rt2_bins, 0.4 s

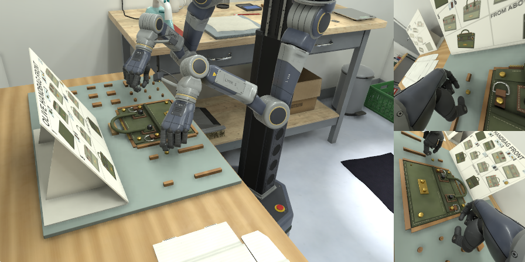R 410 -204 61, 0 0 -100, 92 38 0, 7, tips 18 31 107, 18 62 108, 7 44 74, -10 40 66, -21 39 60. L 532 105 36, 3 2 -100, -91 -41 -3, 11, tips 18 -28 107, 18 -66 108, 7 -44 74, -9 -40 66, -21 -39 60. Base. Camera 1077 735 640, -60 -58 -55, -72 70 4

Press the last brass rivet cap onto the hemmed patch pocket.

0 124 76 134 128 127 105 236 128 128 128 128 128 128 128 128 128 128 128 128 128 128 128 129 126 128 128 128 130 226 128 128 128 128 128 128 128 128 128 128 128 128 128 128 128 128 128 128
